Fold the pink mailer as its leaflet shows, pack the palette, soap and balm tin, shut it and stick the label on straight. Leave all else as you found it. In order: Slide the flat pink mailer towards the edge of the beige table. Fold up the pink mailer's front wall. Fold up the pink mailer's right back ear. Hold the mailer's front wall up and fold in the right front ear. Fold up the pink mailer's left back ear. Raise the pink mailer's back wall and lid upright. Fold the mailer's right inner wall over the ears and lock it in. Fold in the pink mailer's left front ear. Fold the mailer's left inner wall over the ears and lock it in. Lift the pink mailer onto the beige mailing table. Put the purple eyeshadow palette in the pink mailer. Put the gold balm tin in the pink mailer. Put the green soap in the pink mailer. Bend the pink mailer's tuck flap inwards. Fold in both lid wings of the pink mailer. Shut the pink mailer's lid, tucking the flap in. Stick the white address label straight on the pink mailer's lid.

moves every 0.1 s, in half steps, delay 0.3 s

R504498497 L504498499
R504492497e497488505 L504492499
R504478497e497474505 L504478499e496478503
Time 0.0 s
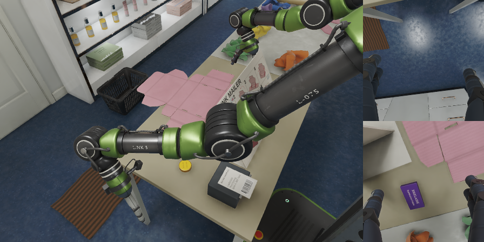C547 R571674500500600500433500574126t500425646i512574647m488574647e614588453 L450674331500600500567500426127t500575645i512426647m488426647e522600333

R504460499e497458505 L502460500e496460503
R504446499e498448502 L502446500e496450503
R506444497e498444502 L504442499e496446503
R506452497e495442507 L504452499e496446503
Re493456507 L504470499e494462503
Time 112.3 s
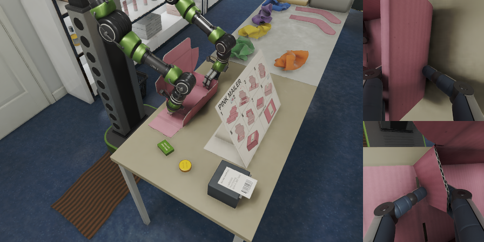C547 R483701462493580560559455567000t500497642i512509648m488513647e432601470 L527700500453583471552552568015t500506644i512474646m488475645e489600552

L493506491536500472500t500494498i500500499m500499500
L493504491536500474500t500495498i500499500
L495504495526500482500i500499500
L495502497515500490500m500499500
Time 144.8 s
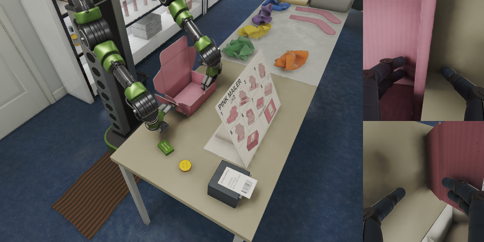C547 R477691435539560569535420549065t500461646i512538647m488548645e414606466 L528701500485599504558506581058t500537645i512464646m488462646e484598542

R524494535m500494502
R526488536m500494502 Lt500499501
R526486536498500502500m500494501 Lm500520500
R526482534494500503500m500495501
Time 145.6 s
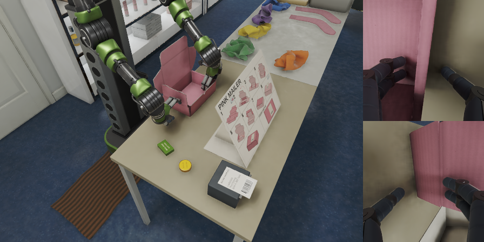C547 R484690445541556572533417546063t500460646i512539647m488541646e414606470 L528701500485599504558505581056t500537646i512464646m488466647e484598542

R514500524467500523500m500503500 Lt500499499m500515499
R514510524467500525500
R514516524466500526500m500504501 Lm500514499
R513518520466500528500m500504502 Lt500501500m500513499
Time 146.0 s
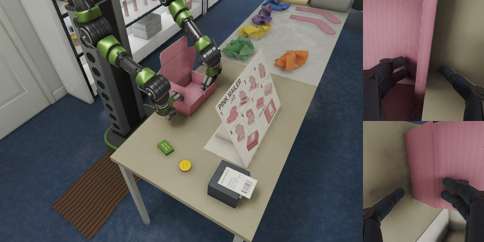C547 R486687449536568564540427555059t500460646i512538646m488535646e411607475 L528701500485599504558506581055t500537646i512464646m488466647e484598542

R511518521466498526500m500504502
R516516522471498523500m500503501 Lm500512500
R518516524476500518500m500500501 Lm500512500
R518520526482500515500
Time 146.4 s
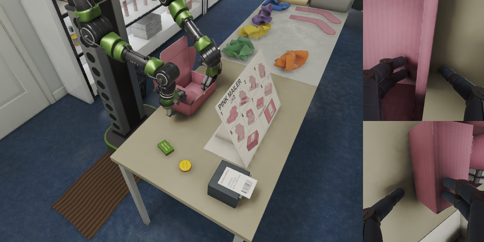C547 R488689452525585547550447568062t500460646i512539647m488540646e412608478 L528701500485599504558506581055t500536645i512464646m488466646e484598542

R516528522488500512500m500499500 Lm500512500
R506532515493496517500m500498500
R497534507499494522500m500497500 Lm500511500
R494524501501494520500m500497500
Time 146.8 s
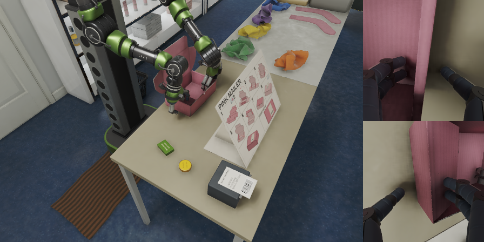C547 R491692455516592536555462575063t500460646i512540646m488542647e416607479 L528701500485599504558506581055t500537645i512464646m488465646e484598542

Ri500499500 Lt500501500
Rm500496500 Lm500511500
hold
Ri500498501m500496500 Lm500510501
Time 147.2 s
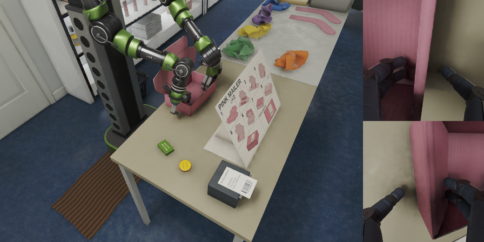C547 R491696456506593535556468576063t500460646i512540646m488541647e422606477 L528701500485599504558506581055t500537645i512464646m488465646e484598542

Rt500504500i500499501m500499500
R498504502498500502500t500505500i500499500m500500499 Lt500502501
R498506502497500505500t500505500i500500499 Lm500510501
R498508502495500507500t500505500
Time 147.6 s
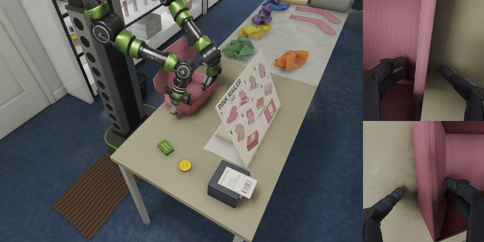C547 R490696456505594535556469577063t500460646i512540647m488541647e423605477 L528701500485599504558506581056t500537645i512464646m488465646e484598542

R500508502495500507500t500505500 Lm500510501
R500508502495500507500t500505500m500500501 Lm500509501
R500508502495498505500t500506500
R500508502495498505500t500506500 Lt500501500
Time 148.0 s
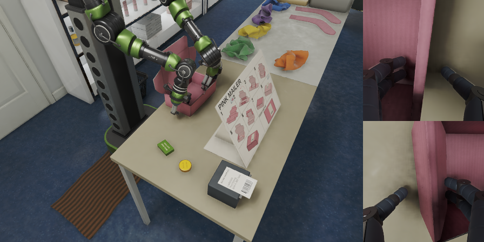C547 R490697456503594533557471577058t500466646i512541646m488542646e424605477 L528701500485599504558505581056t500537646i512464646m488465646e484598542

R500508502495500505500t500506500i500500501m500499500
R500508502495500507500t500506500m500499500
R500506502495500507500t500506500m500499500 Lm500508501
R500506502495500507500t500506500i500499500m500499500
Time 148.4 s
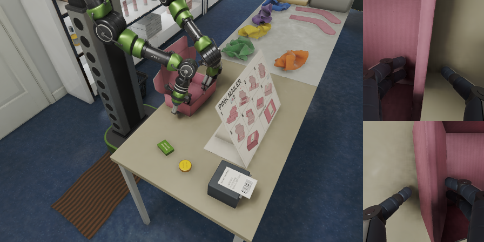C547 R490698457500595531557475578052t500473646i512541646m488543647e426604477 L528701500485599504558505581056t500537646i512464646m488465646e484598542

R500508502495500507500t500506500i500500499m500499500
R500508502495500505500t500506500i500500499
R500508502495500505500t500506500i500500501m500499500 Lt500502499
R500506502495500505500t500506500i500500501m500499500
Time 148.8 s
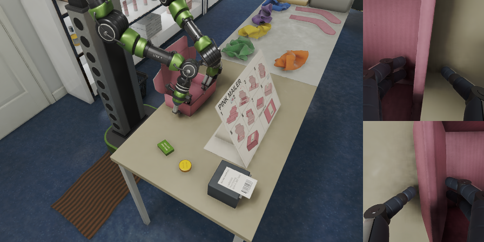C547 R490699457497596528558479579045t500480646i512542647m488544647e428604477 L528701500485599504558505581056t500537646i512464646m488465646e484598542

R500506502495500507500t500506499m500499500 Lm500507501
Rt500506498i500495500m500495500 Lt500499500
R500502502500500502500t500516492i500484498m500484499
R500500502507500495500t500526484i500474495m500474496
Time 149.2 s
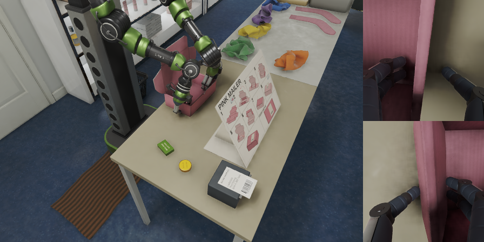C547 R490700457494596526559483579040t500487646i512543647m488544646e430603476 L528701500485599504558506581058t500539645i512464646m488465646e484598542

R500498500516500487500t500528481i500475494m500474495
R502494498522500482500t500528482i500478494m500478494
R502494498525500480500t500529483i500480495m500480495 Lm500506502
R502494498525500480500i500479495 Lm500505502
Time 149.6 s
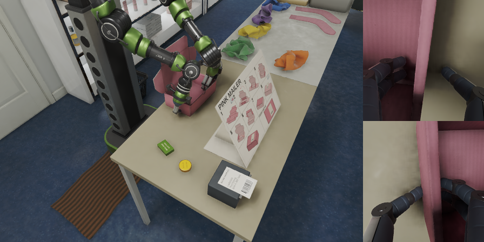C547 R490701457493596527559482579022t500493643i512532646m488533646e431603476 L528701500485599504558506581056t500538645i512464646m488465646e484598543

R502494498525500480500t500526485i500478494
R504494499525500480500t500523486m500480494
R504494499525500480500
R504494501518500485500t500520488i500479494 Lm500504503
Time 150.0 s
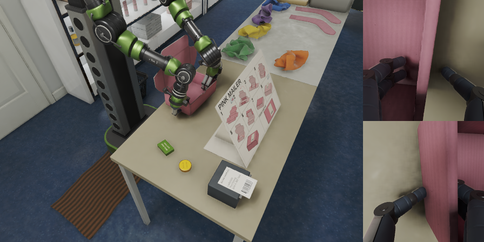C547 R489700456503592540556466575016t500498641i512531646m488530646e426604475 L528701500485599504558506581056t500537645i512464646m488466646e484598543

Lm500503503
Ri500481493m500485495
hold
hold
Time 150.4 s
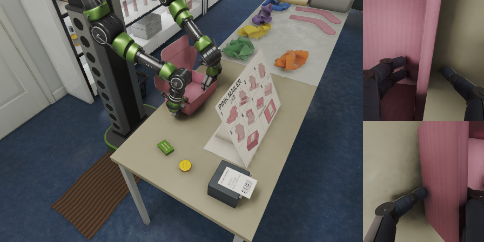C547 R489700456510586549553453571012t500498641i512528646m488527645e423605474 L528701500485599504558506581056t500537645i512464646m488465646e484598543

R506494501513500490500 Lm500503503
R506492499516500487500
R506492499522500482500
R504490497522500482500
R504492497524500482500
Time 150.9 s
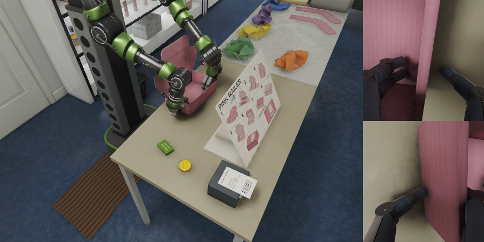C547 R489700456511586550552452570012t500498642i512528646m488527645e422605474 L528701500485599504558506581056t500537645i512464646m488465646e484598543

R502492498522500482500 Lm500502502
R502490498520500485500m500487496
R500490500
hold
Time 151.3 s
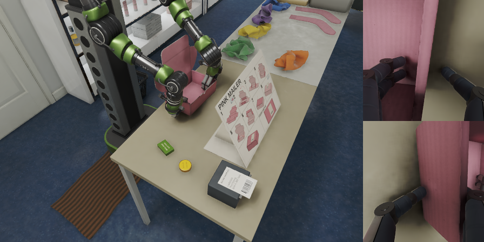C547 R489700455516581556549444567014t500496643i512528646m488527645e422605473 L528701500485599504558506581056t500537645i512464646m488465647e484598543

Lm500503503
hold
R500492500511498492500t500524487i500485495m500491498
R500494502502498500500t500518491i500490496m500496499
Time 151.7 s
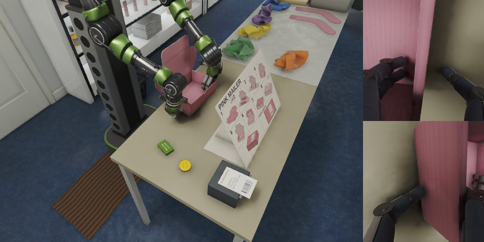C547 R489700455518579558548441565015t500494643i512528646m488526645e421605472 L528701501485599503558506581057t500537645i512464646m488464646e484598543

R503496504489498510500t500512495i500495498m500501500
R503498508478500518500t500509497i500497498m500503500
R505500509473500522500t500506499i500499499m500504501
R505502509467500525500t500504499i500500499 Lm500501502
R505504509466500526500i500502500
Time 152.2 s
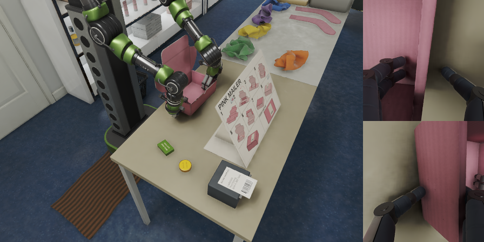C547 R489699455515582555550445567015t500495643i512528646m488527645e422605473 L528701500485599503558506581056t500537645i512464646m488464647e484598543

R505504509464500528500t500512496i500499501m500497500
R505504509464500526500t500511496i500499501m500497500 Lm500500502
R505504507474500518500m500498500
R505504507485500510500t500509496
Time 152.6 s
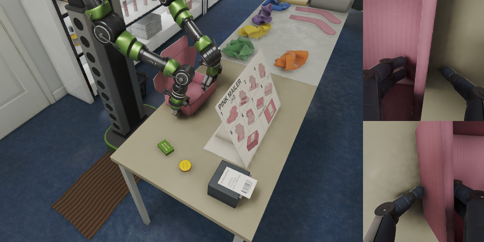C547 R489700456503592539556466575019t500493645i512528645m488530646e426604475 L528701500485599504558506582056t500537645i512464646m488465647e484598543

R503502506t500508497m500501500
Ri500501500
Lm500499502
R500500502 L500500502500500500500
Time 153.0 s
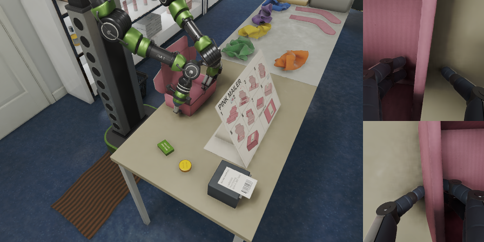C547 R490700456492597524559485579015t500495645i512527646m488528646e432602476 L528701500485599504558505582056t500537645i512464646m488465646e484598543

hold
Lm500499502
R501500504
L498502502m500496501
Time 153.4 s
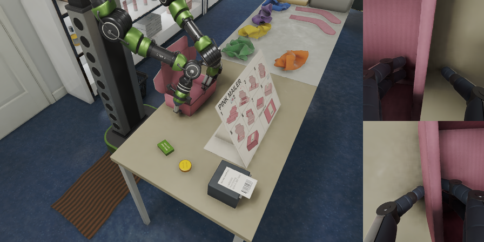C547 R490700456491597524559486579016t500496645i512528646m488529646e432602476 L528701501485599503558506582056t500537645i512464646m488465647e484599544

hold
R498500502509500493500 L495508505504500499500m500495501
R496500503520500485500 L491516509506500499500
R497502505512500488500 L489520510508500501500m500494501
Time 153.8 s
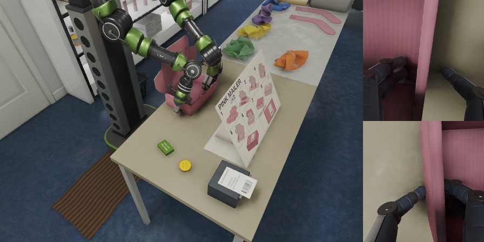C547 R490700456491597524559486579015t500497645i512528646m488529646e432602476 L529701501485599503558506582055t500537645i512464646m488467647e484598544

R499504506494500503500 L489520510506498501500m500493501
R501504506483498511500 L492518511
R503502506485498510500 Lm500491503
hold
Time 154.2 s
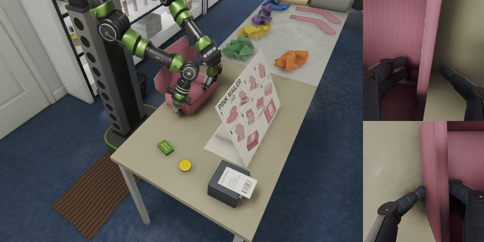C547 R490700456497595531558477578015t500497645i512528646m488529646e429603476 L528701500486599505558505582055t500537645i512464646m488467646e484598542

L492516511m500490504
Lt500501501
Ri500499500 Lm500490504
Rt500515491i500492498m500493498 Lm500489504
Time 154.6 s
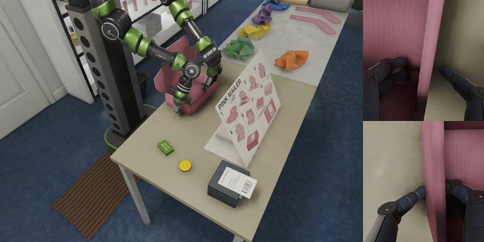C547 R490700456492597523559486580015t500497645i512528646m488529646e432602477 L528701500486599505557505582054t500536645i512464646m488466645e485597542

Rt500524484i500483496m500483496 Lm500488504
R501502504t500529479i500479494m500480494
R501502504500500500500i500480494 Lt500502500m500487504
R501500504507500495500t500530479i500479493m500480494
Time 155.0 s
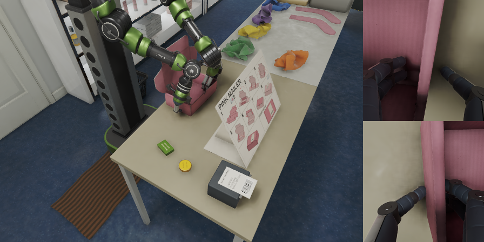C547 R490700456492597523559486580013t500497645i512528645m488528645e432602477 L528701500486599505557504582054t500536646i512464646m488467645e484597542

R500498502518500487500t500529480 Lm500486504
R502494500525500480500i500483495m500484495 Lm500485504
R500494498531500477500
R500494498531500475500i500482494 Lt500499500m500484504
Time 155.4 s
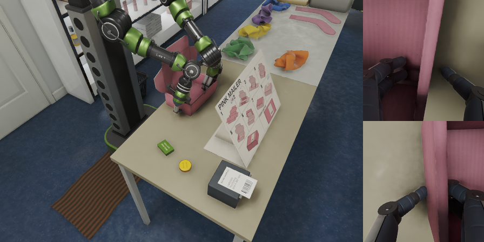C547 R489701456492597524559485579003t500501643i512522644m488521644e431603476 L528701500486599504557505582055t500537646i512464646m488467646e484598542

R500496498533500475500t500526482i500481493m500483493 Lm500483504
R500496498525500480500 Lm500483504
Lm500483504
Lm500482503
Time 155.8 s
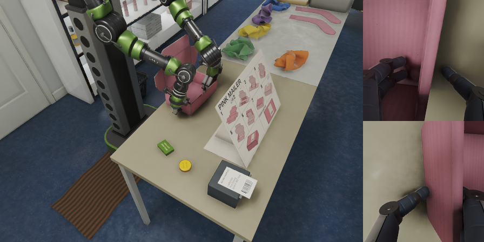C547 R489700456504591541556464575004t500502643i512523646m488522645e424605475 L528701501485599504557505582056t500538646i512464646m488466646e484598543

hold
hold
R502494502500502500500t500525484i500482493m500484495 L493488505502500502500m500482503
R503496504495502505500t500520489i500487495m500489497 L493458505495502505500
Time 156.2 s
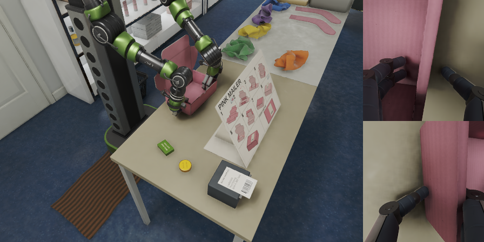C547 R489700456508588546553457573005t500501643i512523646m488521644e423605474 L529701501485599504557506582056t500537646i512464646m488465646e484598543

R505496503487502510500t500514493i500491497m500494498 L489428506487502510500m500483502
R499498506486502512500t500510496i500493497m500496499 L487406508480504513500m500500499
R497500507482500515500t500506498i500494498m500496499 L481400511476504518500m500512498
R497500507482500513500t500504498i500495498m500496499 L482406513476504518500m500514497
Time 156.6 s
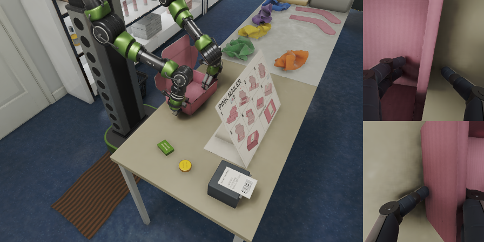C547 R490700456507590543554460574004t500502643i512524646m488522645e424605475 L528699501484599502557507582062t500537646i512464646m488453649e482600546

R499500504487500510500t500503499i500495498 L487434508482504513500m500511498
Rt500502499i500496498
R500500500498500502500t500502499m500497499 L498488500
Rt500502499i500496499m500496499 L498496500500500502500
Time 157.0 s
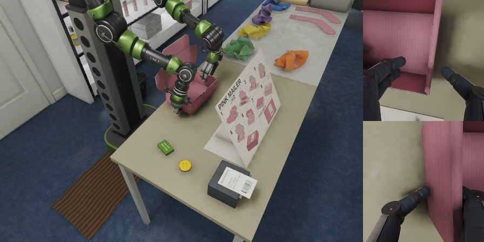C547 R490700456500594534557472577006t500503644i512526646m488525645e426604476 L526683502476597491557522579059t500537646i512464646m488458648e475605558

hold
Rt500502499m500497499
Ri500497499
L498500502
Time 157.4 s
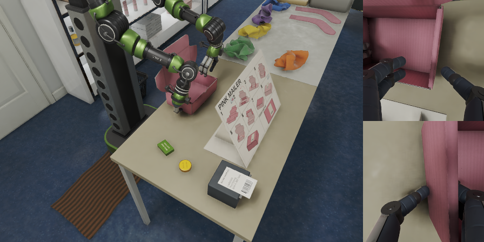C547 R490700456497595531558476578007t500502644i512525646m488525645e428604476 L525679502473595487557527577057t500537646i512464646m488464647e474606560

Rt500502499
R498500500 L498502500
R496500501
hold
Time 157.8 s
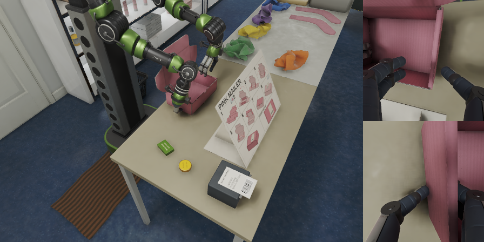C547 R490700456497595531558476578007t500501645i512525646m488524645e428604476 L525679502473595487557527577057t500537646i512464646m488464647e474606560

L498500500
hold
hold
R503496506t500501500i500499500m500499500
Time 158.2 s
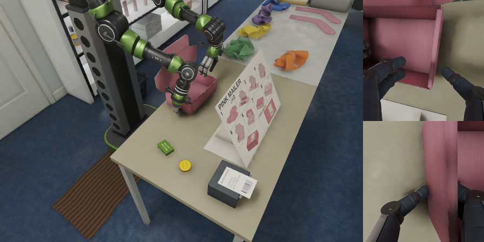C547 R489700456497595531558476578007t500501645i512525646m488524645e427604476 L525679502472595487557527577057t500537646i512464646m488464647e474606560

R505494509t500500501i500500499m500500501
R508492515t500498500i500502500m500502500
R508492515t500497500i500503500m500503500
Rt500496499i500504500m500504499
hold
Rt500497499i500499500m500500499
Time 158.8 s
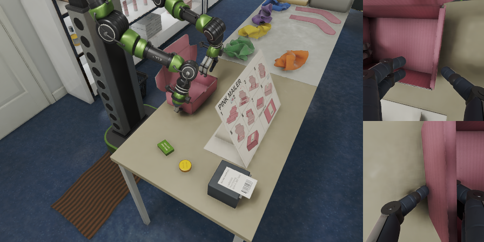C547 R490700457497595531558476578009t500500645i512527646m488526646e428604476 L525679502472595487557527577057t500537646i512464646m488464647e474606560

Rt500497500i500497500m500497500
Rt500488501i500495501m500496501
R498496502t500485501i500495501m500496502
R498482502i500494501m500495502
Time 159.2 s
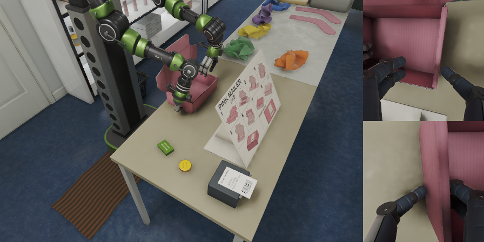C547 R491699459497595531558476578016t500496644i512530646m488529645e428604477 L525679502473595487557527577057t500537646i512464646m488464647e474606560

R498464502t500493500i500494500m500495501
R498444500m500495500
R496434501i500496500
R490432504495500495500i500498500
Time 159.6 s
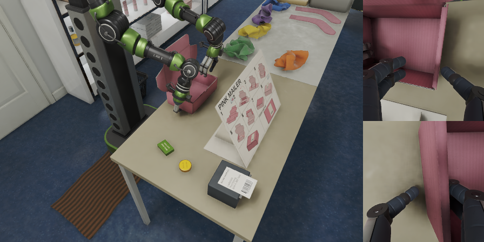C547 R491699459497595531558476578025t500483645i512524647m488525647e428604477 L525679502472595487557527577057t500537646i512464646m488464647e474606560

R481440507488502490500
R471448511481506483500
R465456509479508481500
R468474501483506484500
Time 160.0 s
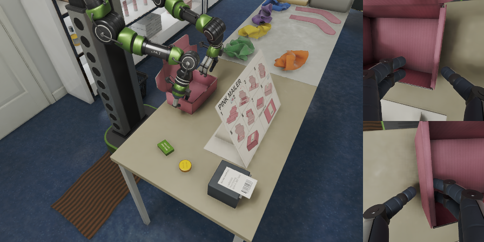C547 R491689459498595531558476578023t500480645i512520647m488520647e423605478 L525679502472595487557527577057t500537646i512464646m488464647e474606560

R476492492
R488510490
R495520493
R498522498
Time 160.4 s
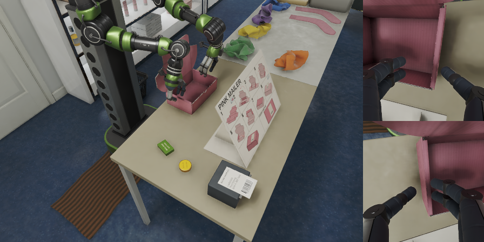C547 R486681460509598520558479579023t500480645i512520647m488520647e409608483 L525679502472595487557527577057t500537646i512464646m488464647e474606560

R498522500
R498520502
R498520502
R498518502
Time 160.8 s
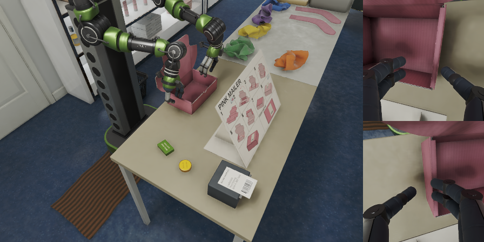C547 R485684458510598519558479579023t500480645i512520647m488520647e408608483 L525679502472595487557527577057t500537646i512464646m488464647e474605560

Ri500502501
R496518501m500502502
hold
Ri500503502m500503503
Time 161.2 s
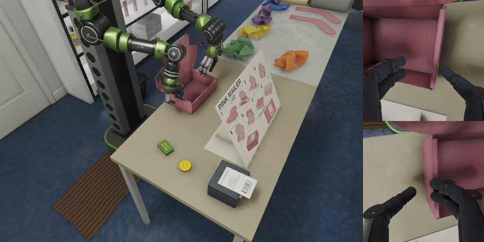C547 R485685458511598519558478579021t500480645i512518646m488518645e408608483 L524679502473595487557527577057t500537646i512464646m488464647e474605560

Ri500503502
hold
R498522502i500503502m500503503
R498526502i500504502
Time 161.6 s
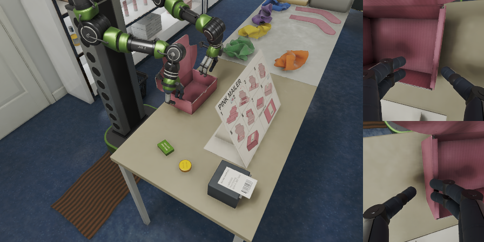C547 R485685458511597519558478579022t500480645i512518646m488518645e408608483 L525679502473595487557527577057t500537646i512464646m488464647e474605560

Rm500504504
Ri500504503
hold
hold
R496506503m500504504
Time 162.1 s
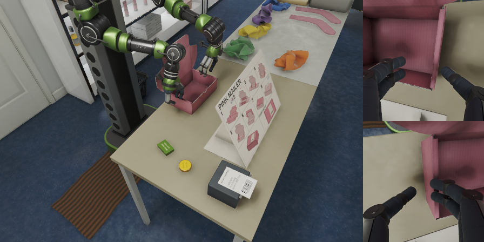C547 R485685458512597519557477579022t500480645i512519646m488519645e408608483 L524679502473595487557527577057t500537646i512464646m488464647e475605560

R499488504499500506500i500505503m500505504
R512490510502498510500m500505504
R525500516508496513500
R534518513517494518500i500500499
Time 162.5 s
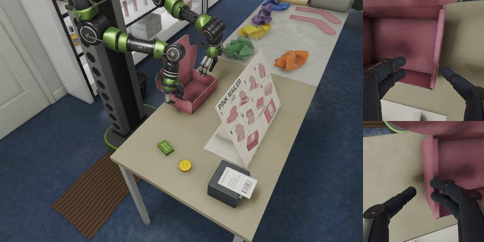C547 R485684458511597519558478579022t500480645i512519647m488519647e407608483 L525679502473595487557527577057t500537646i512464646m488464647e474606560

R533538507521494521500i500498498m500504501
R527558502517496518500m500509502
R518578499i500501500m500513505
R508594499503500506500i500502502m500520508
